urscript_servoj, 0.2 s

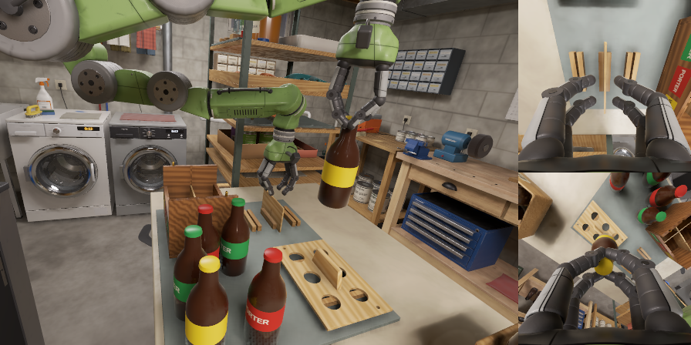R joints -7 73 28 13 118 150 -23, 695 -118 373, 0 0 -100, -86 52 0, 0, tips 20 -4 146, 18 7 146, -18 5 145, -18 -7 145. L joints -6 29 48 20 42 -121 61, 640 141 120, -1 0 -100, -97 -23 1, 25, tips 19 21 146, 18 -21 146, -18 -21 146, -18 21 146. Torso joints 834. Base. Camera 463 -568 431, 16 93 -34, 99 -13 11
servoj([-0.1307, 1.2710, 0.4926, 0.2240, 2.0611, 2.6197, -0.4059]) # right
rq_move(255) # right
set_thumb([0.020, -0.004, 0.146]) # right
set_index([0.018, 0.007, 0.146]) # right
set_middle([-0.018, 0.005, 0.145]) # right
set_ring([-0.018, -0.007, 0.145]) # right
servoj([-0.1030, 0.5027, 0.8438, 0.3567, 0.7247, -2.1174, 1.0572]) # left
rq_move(203) # left
set_thumb([0.019, 0.021, 0.146]) # left
set_index([0.018, -0.021, 0.146]) # left
set_middle([-0.018, -0.021, 0.146]) # left
set_ring([-0.018, 0.021, 0.146]) # left
set_torso([0.834])
set_base([0.000, 0.000, 0.0000])

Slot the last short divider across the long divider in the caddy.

servoj([-0.1302, 1.2717, 0.4980, 0.2200, 2.0596, 2.6233, -0.4088]) # right
set_thumb([0.018, 0.012, 0.138]) # right
set_index([0.018, -0.014, 0.135]) # right
set_middle([-0.018, -0.014, 0.134]) # right
set_ring([-0.018, 0.012, 0.135]) # right
servoj([-0.1050, 0.5015, 0.8295, 0.3634, 0.7083, -2.0963, 1.0569]) # left
set_thumb([0.019, 0.020, 0.146]) # left
set_index([0.018, -0.020, 0.146]) # left
set_base([0.000, 0.000, -0.0001])
